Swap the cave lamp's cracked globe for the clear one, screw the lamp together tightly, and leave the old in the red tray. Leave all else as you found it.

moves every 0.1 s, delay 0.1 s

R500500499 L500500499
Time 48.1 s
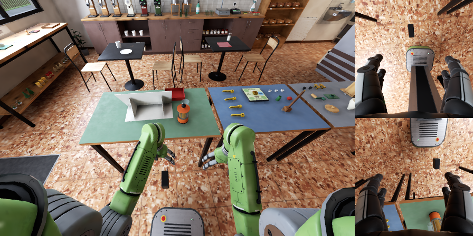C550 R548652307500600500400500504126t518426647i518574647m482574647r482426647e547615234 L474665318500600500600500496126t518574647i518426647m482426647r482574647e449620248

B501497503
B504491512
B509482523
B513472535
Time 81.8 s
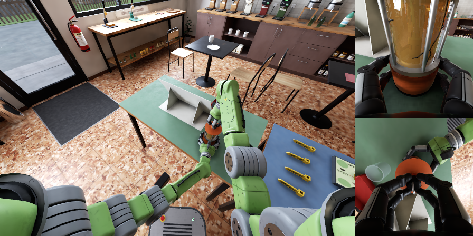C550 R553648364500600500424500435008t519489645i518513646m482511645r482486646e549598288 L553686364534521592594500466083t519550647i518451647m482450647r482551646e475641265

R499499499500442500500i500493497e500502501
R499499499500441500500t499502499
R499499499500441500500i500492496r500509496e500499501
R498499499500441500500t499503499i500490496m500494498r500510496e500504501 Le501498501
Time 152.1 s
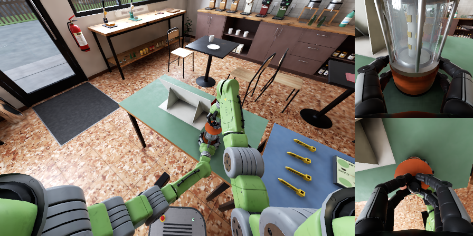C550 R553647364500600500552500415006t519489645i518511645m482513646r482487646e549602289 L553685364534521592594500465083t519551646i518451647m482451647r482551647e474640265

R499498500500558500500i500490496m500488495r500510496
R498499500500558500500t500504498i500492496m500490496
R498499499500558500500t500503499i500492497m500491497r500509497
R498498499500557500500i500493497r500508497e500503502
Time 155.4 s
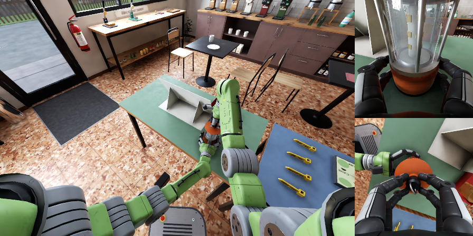C550 R553647365500600500495500600022t519480646i518519646m482520646r482479646e549605290 L553685364534521592594500465083t519551646i518451647m482451647r482551647e475640265

R500499498500442500500i500503501
R500499499500443500500
R499499499500442500500
R499499499500442500500
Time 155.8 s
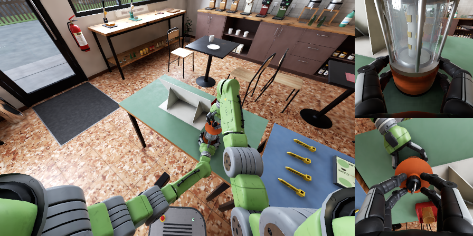C550 R553647365500600500427500568027t519478646i518521647m482523647r482477647e549602289 L553685364534521592594500465083t519551646i518451647m482451647r482551647e475640265

R499499499500442499500e500486498 Le500501500
R500499499501442500500e500491499 Le502498501
R499499499500442500500
R499499499500442500500e500499501
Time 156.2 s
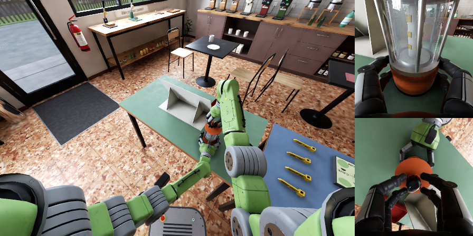C550 R553648364500600500401500487027t519478646i518522647m482523647r482477647e549598288 L553685364534521592594500466083t519551646i518451647m482451647r482551647e475641265

R499499499500442500500e500503501
R499499499500442500500e500503501
R499499499500442500500
R499499499500441500500e500499501
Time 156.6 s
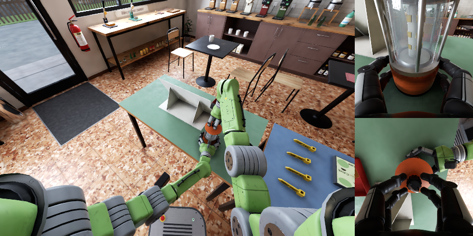C550 R553647365500600500447500415027t519478646i518522647m482522647r482477647e549597288 L553685364534521592594500465083t519551646i518451647m482451647r482551647e475641265

R499499499501442500500 Le502498501
R500500498500442500500e500501500
R500499498500442499500e500504502
R499499499500442500500e500504502 Le501499501
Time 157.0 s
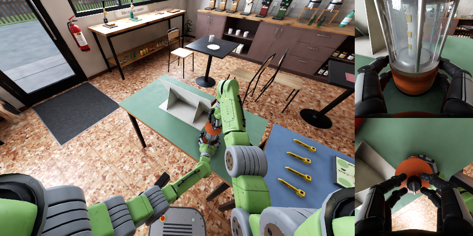C550 R553648364500600500532500405027t519478646i518522647m482522647r482477647e549597288 L553685364534521592594500466083t519551646i518451647m482451647r482551647e475640265

R499498500500442500500
R500499499500442500500e500500501
R499500498500442500500e500504501
R499499499500455500500
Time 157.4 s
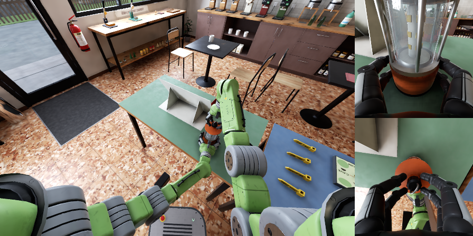C550 R553647364500600500593500464027t519478646i518522647m482522647r482477647e549597288 L553685364534521592594500466083t519551646i518451647m482451647r482551647e475640265

R499498499500479500500
R499499499
hold
R500500499500500500500
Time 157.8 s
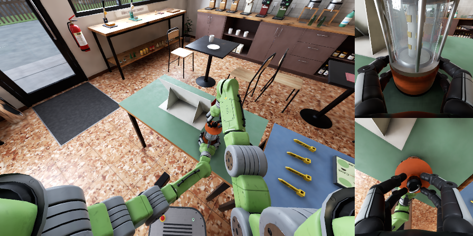C550 R553647364500600500600500493027t519478646i518522647m482522647r482477647e549597288 L553685364534521592594500466083t519551646i518451647m482451647r482551647e475640265

hold
R499499499
Rt500504500i500495500m500494500r500506500
hold
Rt500504500i500495500m500494500
Rt500504500i500495500m500495500r500506500
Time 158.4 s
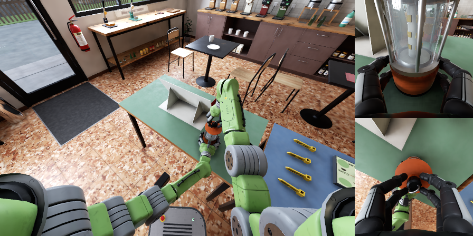C550 R553647365500600500600500493020t519481646i518518647m482518647r482482647e549597288 L553685364534521592594500465083t519551646i518451647m482451647r482551647e475640265

Rt500504500m500496500
Rt500503499i500495498m500494498r500506498
Rt500508497i500487495m500485494r500514494
Rt500513494i500479490m500477489r500522489
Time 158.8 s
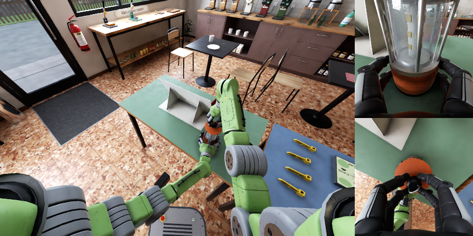C550 R553647365500600500600500493012t519486646i518513646m482515647r482486647e549597288 L553685364534521592594500466083t519551646i518451647m482451647r482551647e475640265

R499499499501513500500t500510496i500483492m500480491r500519491
R499498499501535500500t500502499i500493497m500490496r500510496
R499498499500550500500 Lt499477498i501540492m501539492r501457493
R498498499500555500500t500503498i500492496m500489495r500511495
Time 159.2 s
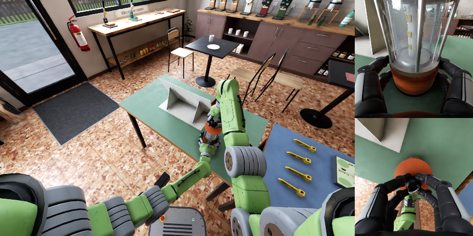C550 R553647364500600500595500469005t519489645i518510645m482512646r482488646e549599288 L553685364534521592594500466083t519551646i518451647m482451647r482551647e474640265

R498499499500556500500t500505498i500490496m500487494r500513495
R498499499500556500500i500489495m500486494r500513494
R498498499500555500500t499506498i500488495m500485494r500514494
R498498500500555500500m500484493r500515493
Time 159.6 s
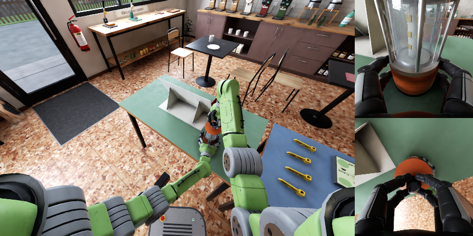C550 R553648364500600500541500409006t519489644i518511645m482513646r482488646e549603289 L553685364534521592594500466083t518551646i518451647m482451647r482551647e474640265

R498498500500555499500m500485493
R498498499500556499500r500514494e500504502
R498498500501556500500t500505498i500489495m500486494r500513495e500500501
R499498500501556500500e500499501
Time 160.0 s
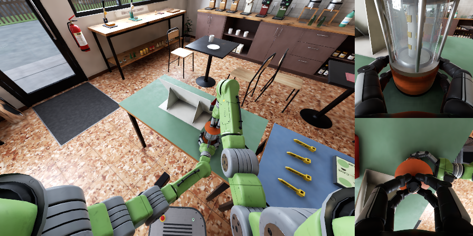C550 R553648364500600500450500414006t518489645i518510645m482512646r482488645e549607290 L553685364534521592594500465083t518551646i518451647m482451647r482551647e474640265

R499498500500555500500i500490496r500512495e500499502
R499499500500555500500m500487495e500499502
R499499500500556500500e500499501
R499498500500556500500t500504498i500491496
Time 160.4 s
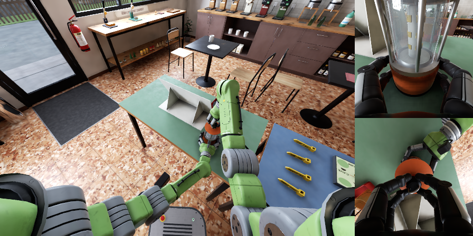C550 R553648364500600500405500469006t519489645i518510645m482512646r482488646e549607290 L553685364534521592594500466083t518551646i518451647m482451647r482551647e475640265

R499498500500555500500m500488495e500501502 Lt500477499i501539493m501539493
R499499500501556500500e500498500
R500499500501556499500e500499501
R500498500500556500500e500500502
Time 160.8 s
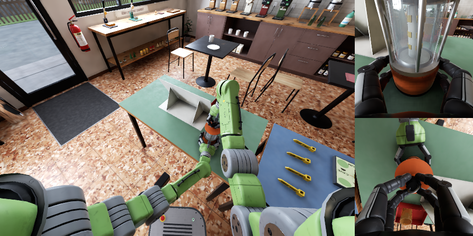C550 R553648364500600500414500551006t519488645i518510645m482512646r482487646e549608290 L553685364534521592594500466083t518551647i518452647m482451647r482551647e475640265

R500498500500556500500t499506498i500490496m500487494r500514494e500501502 Lt500476498i500540492m500540492
R500499500500555500500t499506497i500490495m500486494e500500501
R500499499500555500500e500499500
R500498499501556500500i500490496
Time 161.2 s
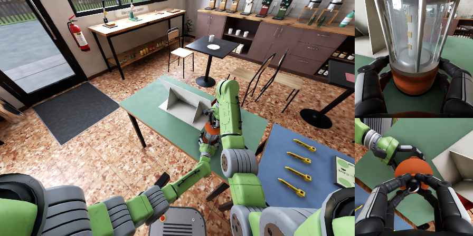C550 R553648364500600500491500600006t519488645i518510645m482512646r482487646e549608291 L553685364534521592594500465083t518551647i518452647m482451647r482551647e475640265

R499498499501556500500t500507497r500515493
R499499499500556500500t500508497i500488495m500485493r500516493e500507505
R499499499500543500500i500488494m500484493r500517492
R499498499500521500500
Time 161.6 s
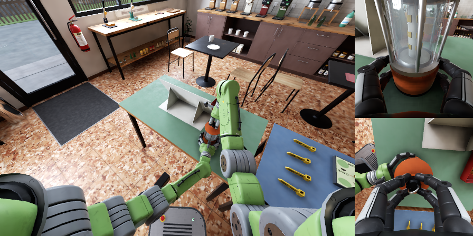C550 R553648364500600500561500580005t519488644i518510645m482512646r482488646e549610291 L553685364534521592594500466083t518551647i518452647m482451647r482551647e475640265

Rt499505498i500491496m500487495r500513495
Rt499503499i500494497m500491496r500510496
Ri500495498r500509496
R499499499500499500500t500502499i500497499m500495498r500505498
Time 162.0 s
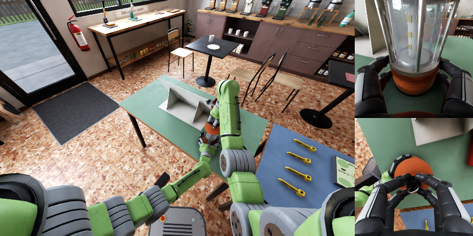C550 R553648364500600500574500567006t518488645i518510645m482513646r482487646e549611292 L553685364534521592594500466083t518551647i518452647m482451647r482551647e475640265

R499499499500497500500t500501500i500499500m500499500r500501500
R499499499500491500500t500499500i500501500m500501500r500499500
R499499499500483500500t500498500m500501500r500499500
R499499499500471500500t500498500i500502500m500502500r500499500
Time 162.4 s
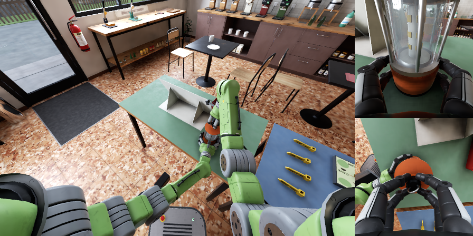C550 R553648364500600500567500574008t519487645i518512646m482513646r482485646e549611292 L553685364534521592594500466083t518551647i518452647m482451647r482551647e475640265

R499499499500455500500t500497500m500503500r500498500
R499499499500445500500t500494501i500508500m500508500r500494500
R499499499501442500500t500493501i500509500m500509500r500494499e500487496 Le500501500
R499500499500442500500t500494501i500508500
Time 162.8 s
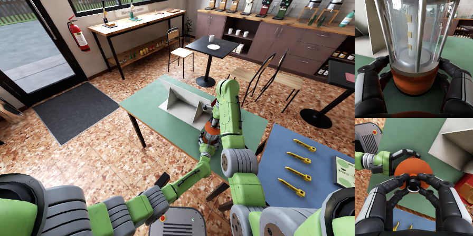C550 R553648364500600500493500600021t519481646i518518646m482520646r482480646e549606290 L553685364534521592594500466083t518551647i518452647m482451647r482551647e475641265

R500499499500442500500i500504501m500503501r500498500
R500499499500442500500
R499499498500442500500
R499499499500442500500m500499500
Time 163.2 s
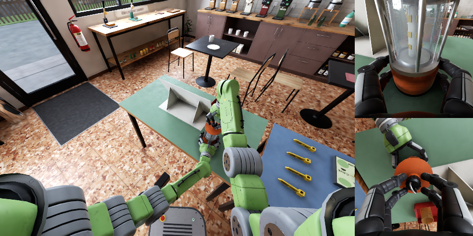C550 R553648364500600500425500566028t519478646i518522646m482523647r482478646e549603289 L553685364534521592594500466083t518551647i518452647m482451647r482551647e475641265

R499499499500442500500e500487498 Le500501500
R499499499500442500500
R499499499500442500500e500495500 Le502497501
R500499499501442500500e500502501
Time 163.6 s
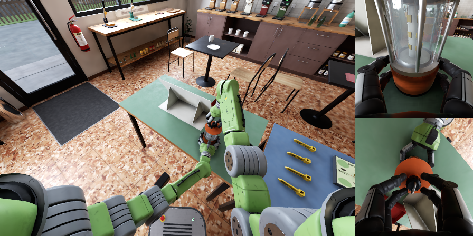C550 R553648364500600500404500474028t519478646i518522647m482522647r482478646e549598288 L553685364534521592594500466083t518551647i518452647m482451647r482551647e475641265

R500499499501442500500
R499500498500442499500e500500501
R499499499500442499500e499503502
R499499499500442500500
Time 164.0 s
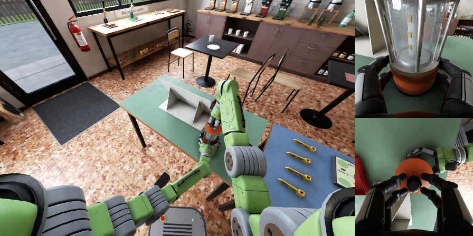C550 R553648364500600500449500414028t519478646i518522647m482522647r482478646e549598288 L553685364534521592594500466083t518551647i518452647m482451647r482551647e475641265

R499499499500442500500e500498501
R499499499500442500500e500502501 Le502498501
R499499499500441500500e500504502
R500499499500441500500
